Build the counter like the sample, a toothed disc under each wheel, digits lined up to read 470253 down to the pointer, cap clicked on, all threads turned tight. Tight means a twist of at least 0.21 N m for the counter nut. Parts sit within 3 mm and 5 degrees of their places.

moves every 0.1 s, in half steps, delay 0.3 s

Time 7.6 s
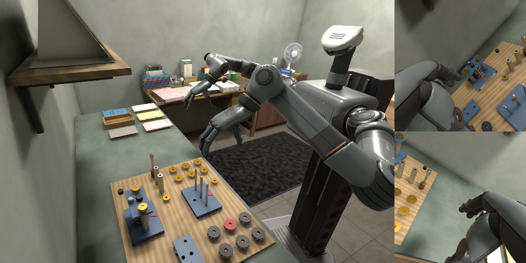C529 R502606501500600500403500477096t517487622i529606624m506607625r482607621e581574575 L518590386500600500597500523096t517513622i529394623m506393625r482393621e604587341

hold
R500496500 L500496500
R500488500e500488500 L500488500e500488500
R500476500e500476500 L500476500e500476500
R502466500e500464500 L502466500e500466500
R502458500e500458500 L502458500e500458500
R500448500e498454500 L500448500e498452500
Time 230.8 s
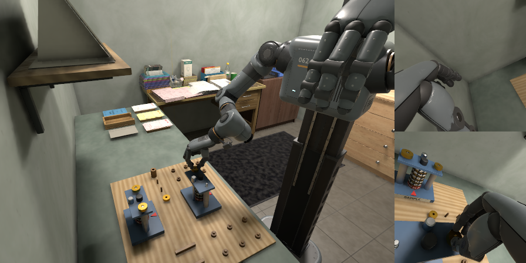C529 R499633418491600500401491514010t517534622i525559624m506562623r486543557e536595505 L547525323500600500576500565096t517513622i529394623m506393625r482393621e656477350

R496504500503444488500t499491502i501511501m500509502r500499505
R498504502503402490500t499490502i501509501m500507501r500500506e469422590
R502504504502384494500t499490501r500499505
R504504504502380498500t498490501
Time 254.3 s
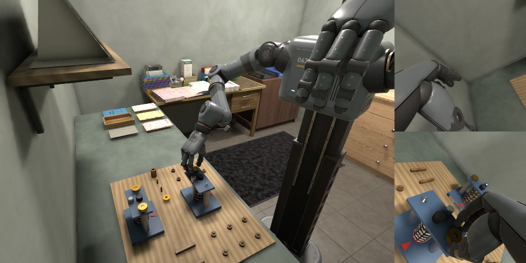C529 R498635418500600501440501420031t517523624i526570625m506570625r487540566e528572524 L547525323500600500576500565096t517513622i529394623m506393625r482393621e656477350

R500506502
hold
hold
hold
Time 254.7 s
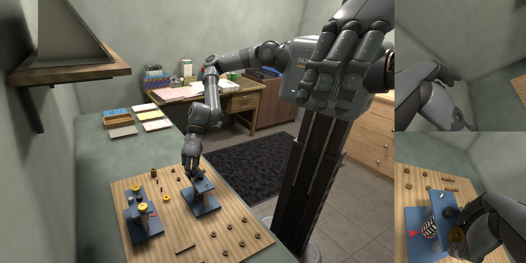C529 R497637418500600500471501404031t517523624i526570625m506570625r487540566e522560524 L546525323500600500576500565096t517513622i529394623m506393625r482393621e656477350

R500502498t500505500i500497500m500497500
R500502496t500507500i499495500m500495500
Ri499494500m500495500
Rt500501499i499494500m500495500
Ri500499500m500495500
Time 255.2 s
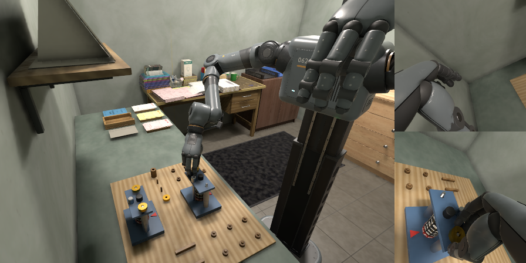C529 R498637418500600500471500404030t517524624i526570625m506570625r487540566e522560524 L547525323500600500576500565096t517513622i529394623m506393625r482393621e656477350

Rm500495500
R500500500500514500500m500494500
R500500500500532500500t501509498i500494498m500497498
R500500500498548500500t503526493i499486496m500490495r500501498
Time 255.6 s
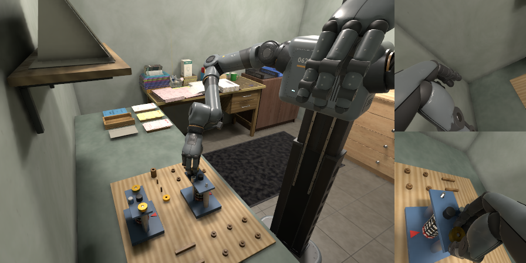C529 R498637418500600500471500404024t516524624i525565625m506564625r487540566e522560524 L547525323500600500576500565096t517513622i529394623m506393625r482393621e656477350

R500498502498556502500t505540484i498480493m500484491r500500497
R500498500500538502500t507543481i498479492m500481490
Ri498477491m500480490r500500497
R498498498500502500500r500500497
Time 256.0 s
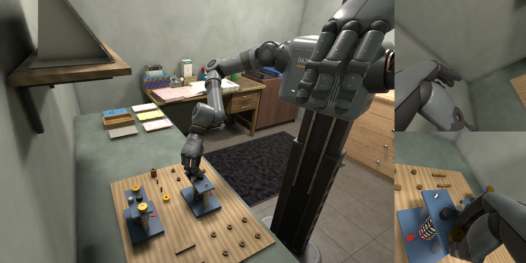C529 R498637418501600500451500413021t516525623i525563624m506561624r487540566e525567525 L547525323500600500576500565096t517513622i529394623m506393625r482393621e656477350

hold
R500498498500504500500t508542480r500500497
R500498498500526500500
R500498498500552500500
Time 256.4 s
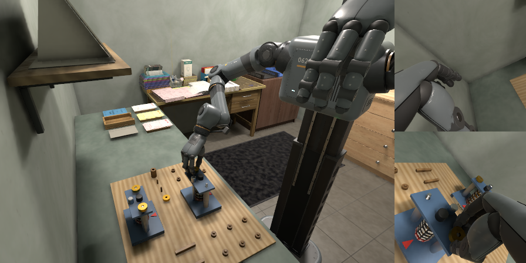C529 R498637418500600500437500422018t515527623i525563625m506560624r487540562e528572525 L547525323500600500576500565096t517513622i529394623m506393625r482393621e656477350

R500498498500564500500r500501498e522558470
R500498498500560500500
R500498498500538500500
Rr500501498
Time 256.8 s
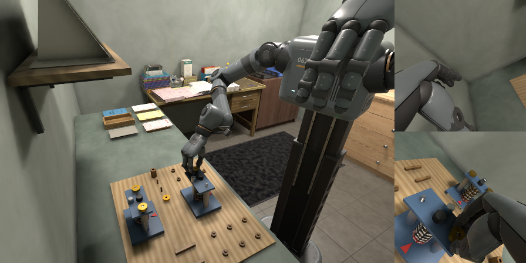C529 R498637418500600500423500436018t515527623i525563625m506560624r487540559e531578523 L547525324500600500576500565096t517513622i529394623m506393625r482393621e656477350

hold
hold
R498498498500528500500
R498498498500556500500
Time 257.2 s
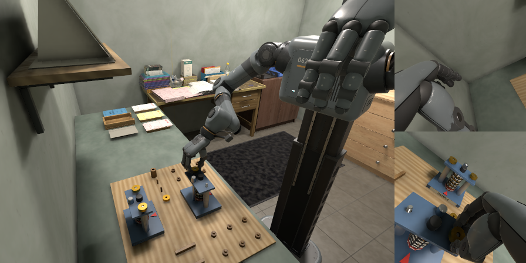C529 R498637418500600500408500460018t515527623i525563625m506560624r487541558e534585518 L547525323500600500576500565096t517513622i529394623m506393625r482393621e656477350

R498498496500566500500
R498498496500560500500e513540441
R498498498500538500500
R500498498
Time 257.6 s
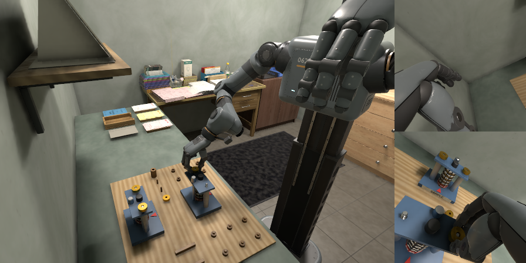C529 R498637418500600500402500479018t515527623i525563625m506560624r487542556e536590513 L547525324500600500576500565096t517513622i529394623m506393625r482393621e656477350

hold
hold
R498498498500528500500
R498498498500554500500t510542480i498477490m500482490r500501500
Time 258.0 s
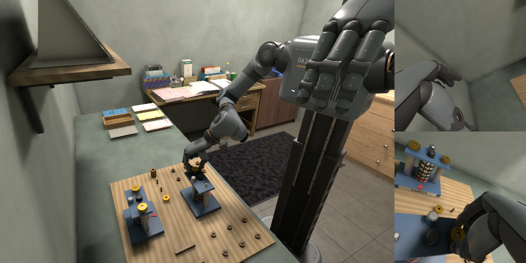C529 R498637418500600500400500508018t515527623i525563625m506560624r487542556e538596506 L547525323500600500576500565096t517513622i529394623m506393625r482393621e656477350

R498500498502564500500
R498500498502562500500e515522433
R498498498500540500500
hold
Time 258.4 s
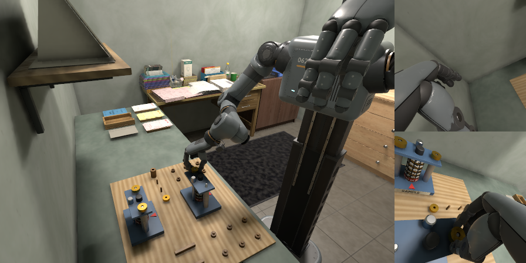C529 R498637418500600499404500527018t515527623i525563625m506560624r486542556e540599500 L547525324500600500576500565096t517513622i529394623m506393625r482393621e656477350

hold
hold
R496498498500508500500e511508485
R496498498500516500500e557532460
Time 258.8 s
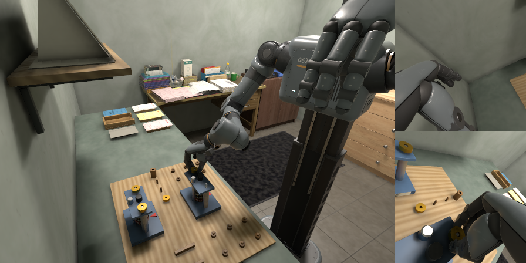C529 R498637418500600500416500554018t517527623i525563625m506559624r486543556e542602491 L547525323500600500576500565096t517513622i529394623m506393625r482393621e656477350

R496498500500512500500e561530463
hold
hold
hold
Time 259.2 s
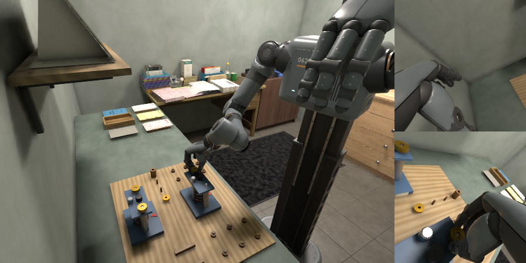C529 R498637418500600500419500559018t517527624i525563625m506559624r486543556e548605487 L547525324500600500576500565096t517513622i529394623m506393625r482393621e656477350

R496496502t505533487i498482493m500487493
R496494504t502512497i499494498m500496498
R494482506t500499500i500501500m500501500e511506493
R493472508t500499500m500502500e525510482
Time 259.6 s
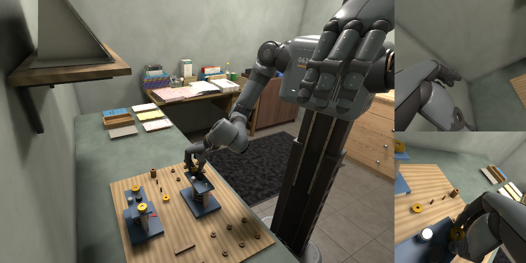C529 R498637418500600500420500560018t517527624i525563625m506559624r486543556e551607485 L547525323500600500576500565096t517513622i529394623m506393625r482393621e656477350

R496476506t500500499i500503500m500503500e521508484
R500492504500494500500t500500499i500504500m500503500
R500504502502458500500t500496500i501507500m500509500r500498504
R498508502502418502500t500498500i500505500r500497506
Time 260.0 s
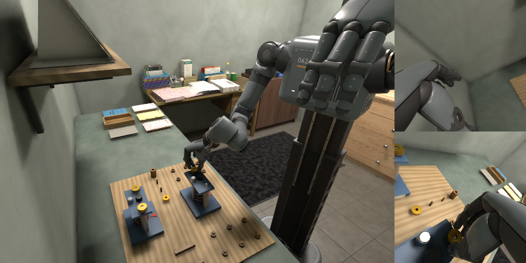C529 R498634418500600500420500560021t517523624i525564625m506559624r486543556e554608483 L547526323500600500576500565096t517513622i529394623m506393625r482393621e656477350

R498504502500400502500r500498507e479474615
R502500502500398500500t500501500m500503501r500499506
R502500500500398500500r500500505
R502500498500396500500e464436600
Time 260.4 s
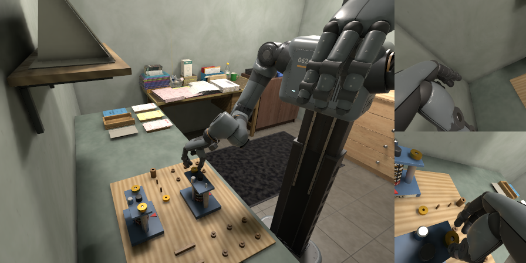C529 R497634418500600501406500533030t517522623i526570625m506567624r487541559e554607492 L547526323500600500576500565096t517513622i529394623m506393625r482393621e656477350

R502500498500396500500
R500500498498396500500
R500504498498396500500
R500508498498404500500
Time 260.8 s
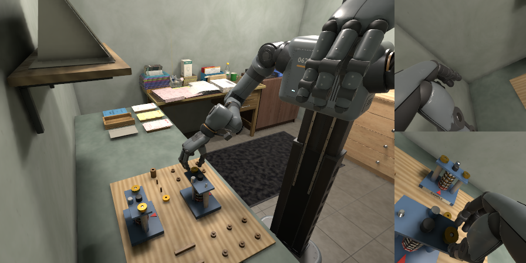C529 R497634419500600501409500458031t517523623i526571625m506570625r487540566e547597514 L547525324500600500576500565096t517513622i529394623m506393625r482393621e656477350

R500508500498442500500
R500510500498480498500i500499500
Ri500498500
R500500500500500500500
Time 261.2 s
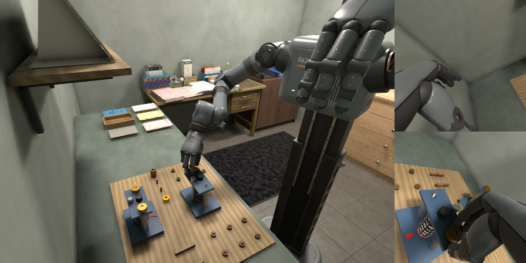C529 R497635418499600501462500407031t517523623i526571625m506570625r487540567e534578525 L547525323500600500576500565096t517513622i529394623m506393625r482393621e656477350

R500500502
hold
Ri500497499
hold
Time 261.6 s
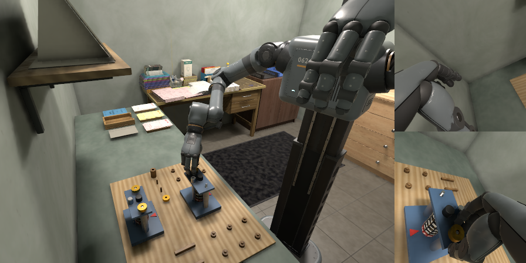C529 R497637418500600500471500404031t517523623i526571625m506570625r487540567e532576526 L547525323500600500576500565096t517513622i529394623m506393625r482393621e656477350

R500496502
R500490502
R500484500i500497500
R502482494i500496500
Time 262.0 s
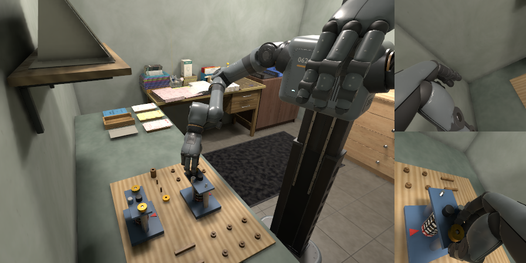C529 R497637418500600500471500404031t517523623i526571625m506570625r487540567e532576526 L547525323500600500576500565096t517513622i529394623m506393625r482393621e656477350

R503490492
R503506492i500501500
R500518494
R500516496
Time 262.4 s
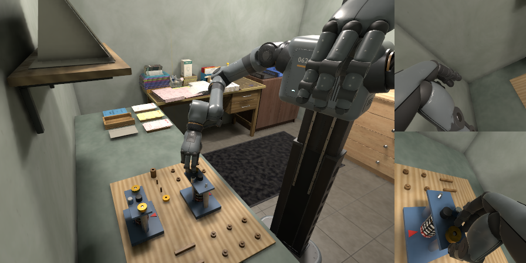C529 R497634418500600500471500404030t517523623i526569625m506570625r487540567e532575526 L547525323500600500576500565096t517513622i529394623m506393625r482393621e656477350

R500510500
hold
R500502500
hold
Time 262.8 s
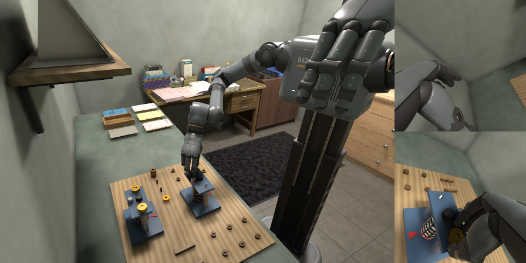C529 R497636417500600500471500404031t517523623i526570625m506570625r487540567e532577524 L547525323500600500576500565096t517513622i529394623m506393625r482393621e656477350

hold
R500502500t500505500i500495500m500494500
Rt500500501
Rt500499500m500494500
Rt500499500i500495500m500494500
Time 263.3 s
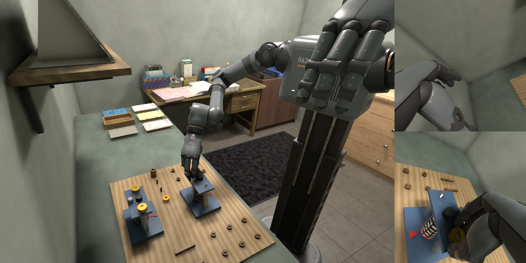C529 R497637417500600500471500404031t517523623i526570625m506570625r487540567e532577524 L547525323500600500576500565096t517513622i529394623m506393625r482393621e656477350

Ri500499500m500494500
R500502500500502500500m500494500
R500502500500514500500t501509499i500496499m500496498
R502502502500532500500t502526493i499487496m500490495r500500498
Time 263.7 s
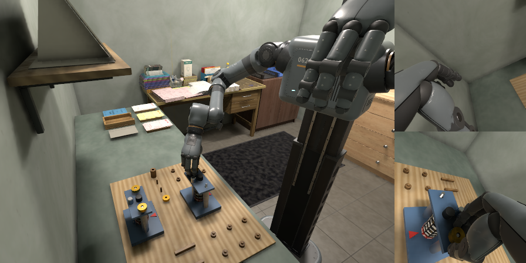C529 R497637417500600500471500404025t517522624i525565625m506562625r487540567e532577524 L547525323500600500576500565096t517513622i529394623m506393625r482393621e656477350

R502500502500548500500t505540484i498480493m500484491r500500497
R500500502500556500500t506542481i498478492m500482490
R500500500498538500500t508541481i498476491m500480489r500500497
Rr500500497
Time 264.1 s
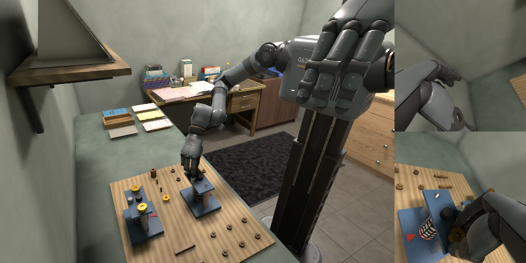C529 R497637417500600500456500410019t515526623i525564625m506559624r487540566e535580524 L547525323500600500576500565096t517513622i529394623m506393625r482393621e656477350

R498500498500502500500t508538483i498478491m500481490
Rt508532488i498482493m500485493r500500497
R500500500
R500500500500512500500r500500497
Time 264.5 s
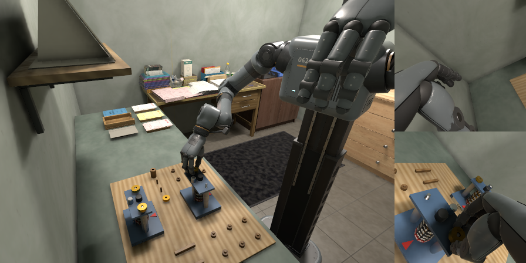C529 R497637417500600500437500422018t514527623i525563625m506559624r487540562e541588522 L547525323500600500576500565096t517513622i529394623m506393625r482393621e656477350

R500500500500538500500t507530489m500486493r500501497
R500500500500558500500t507533487m500486493
R500500500500566500500t507536485i498479492m500484492e533548456
R500500500500554500500t507540482i498477491m500482491r500501499
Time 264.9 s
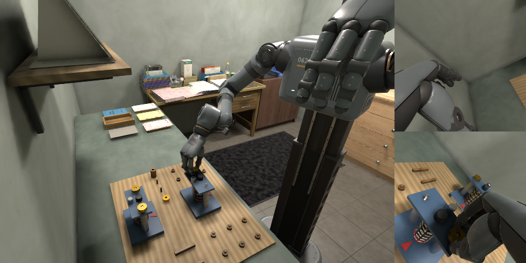C529 R497637417500600500432500427018t516526623i525563625m506558624r487540559e542589521 L547525323500600500576500565096t517513622i529394623m506393625r482393621e656477350

R500500500500528500500t508542480i498476490m500482490r500502499
hold
hold
R500500500500528500500t508539483i498478491m500483491
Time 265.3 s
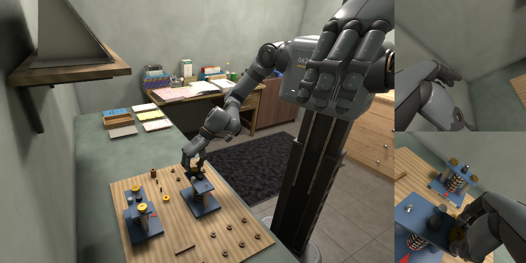C529 R497637417500600500408500460018t515526623i525563625m506558624r487542557e549598513 L547525323500600500576500565096t517513622i529394623m506393625r482393621e656477350

R500500500500554500500t507532488i498481493m500486493
R500500500500564498500t507534486i498480492
R500500500500562498500t508538483i498478491m500484491e515526437
R500500500502540500500t508542480i498476490m500482490
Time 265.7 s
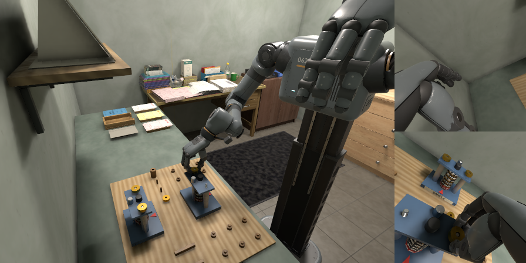C529 R498637417500600499403500474018t516527623i525563625m506558624r486543556e550600511 L547525324500600500576500565096t517513622i529394623m506393625r482393621e656477350

hold
R498500500500502500500
hold
R498500500500504500500t507536485i498479492m500486493
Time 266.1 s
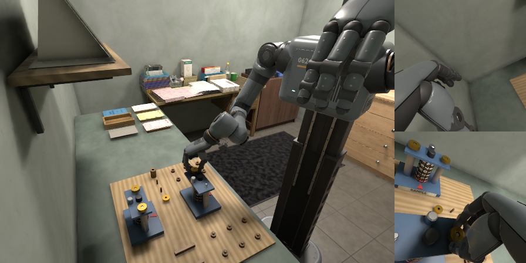C529 R498637417500600500400500509017t516527623i525563625m506558624r486543556e554606499 L547525323500600500576500565096t517513622i529394623m506393625r482393621e656477350

R500500500500528500500t506531488i498481493m500488494
R500500500500552500500t507532488
R500502500500562500500t506532488
R500502500500560498500
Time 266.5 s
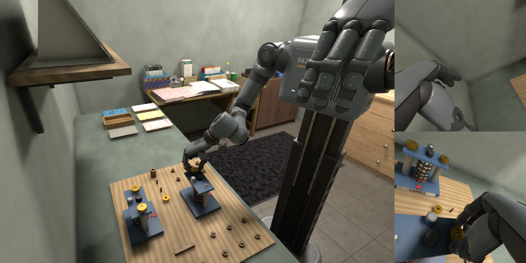C529 R498637418500600500401500512018t516526623i525563625m506558624r486543556e554606499 L547525323500600500576500565096t517513622i529394623m506393625r482393621e656477350

R500500500500538498500t507537485i498479492m500486493
R498500500502514500500t507540481i498476490m500484491
Rt507542481m500483491
Rt507538483i498478491m500485492
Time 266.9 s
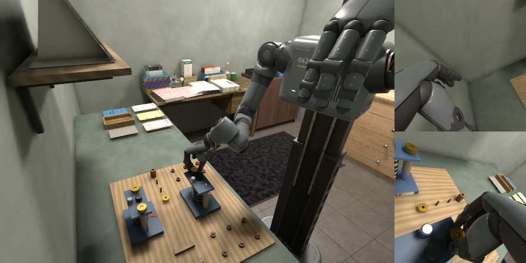C529 R498637417500600500415500552018t517526623i525564625m506558624r486543556e558609485 L547525323500600500576500565096t517513622i529394623m506393625r482393621e656477350

Rt508542480i498476489m500483491
R498502500500506500500t508541481i498476490
R498502500500514500500t507539482i498477490m500485492
R500500500500512500500t508542480i498476490m500484491e497498490
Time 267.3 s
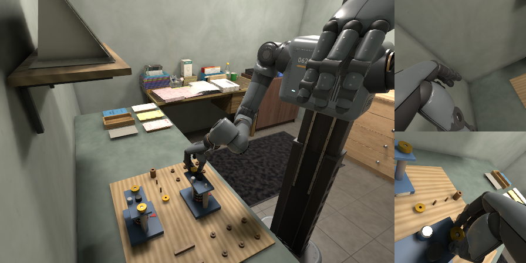C529 R498637417500600500416500554018t516526623i525564625m506558624r486543556e558609483 L547525323500600500576500565096t517513622i529394623m506393625r482393621e656477350

hold
Rt507538484i498478491m500485493
Rt506532488i498481493m500488495
Rt506531489
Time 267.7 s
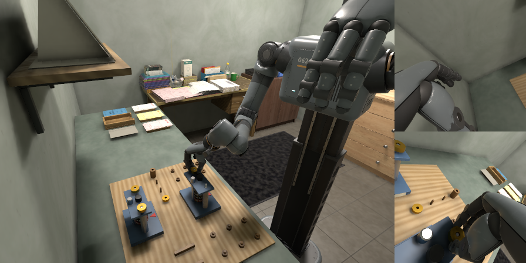C529 R498637417500600500420499560017t516526623i525563625m506558624r486543556e558609481 L547525323500600500576500565096t517513622i529394623m506393625r482393621e656477350

R498500502t503515496i499491497m500495497
R498498502t499500500i500500499m500500499
R496488502t500499500i500501500m500501500
R496476504t500499500i500502500m500502500
R498476502t500500499i500502500m500502500
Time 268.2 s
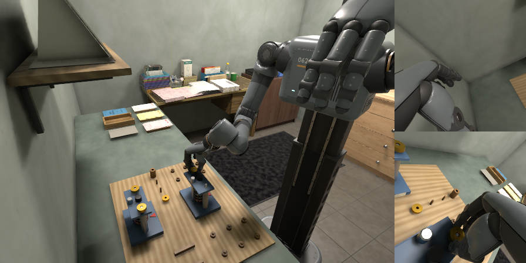C529 R498637417500600500420499560018t517526624i525563625m506558625r486543556e558609481 L547525323500600500576500565096t517513622i529394623m506393625r482393621e656477350

Rt500499499i500504500m500504500
R498502500500470500500t500497500i501506500m500510500r500498504
R498506500500430500500t500499500i500504500r500497506
R498506500500404500500m500507500r500498507e478482609
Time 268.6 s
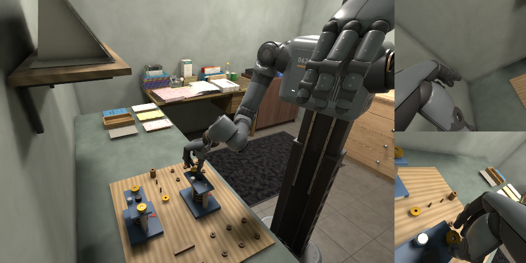C529 R497634418500600500420499560023t516523624i525565625m506560624r486543556e557609481 L547525323500600500576500565096t517513622i529394623m506393625r482393621e656477350

R500502502500398500500t501502500r500499506
R502500500500396500500r500500505
R500500498500396500500e466446602
R500500496500398500500
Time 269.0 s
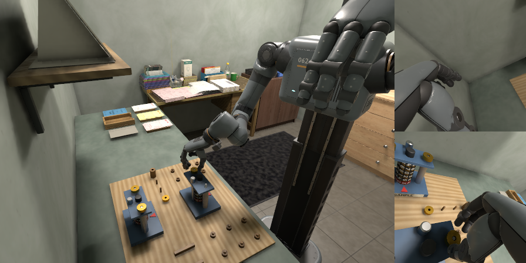C529 R497634417500600501402500520032t516521623i526570625m506569624r487540562e554607494 L547526323500600500576500565096t517513622i529394623m506393625r482393621e656477350

R502498496498398500500
R502502496498396500500
R500508498498398500500
R498510500498428500500
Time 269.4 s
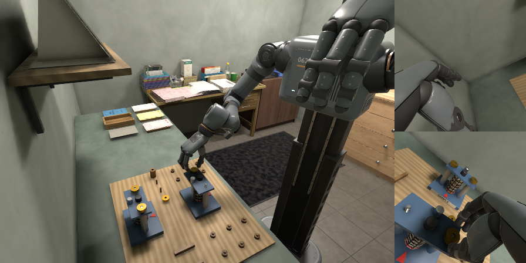C529 R497635418500600501415500447031t517523623i526570625m506570624r487540566e547596515 L547525323500600500576500565096t517513622i529394623m506393625r482393621e656477350

R498510500498470498500
R502508500
R502502500500500500500
R502500500
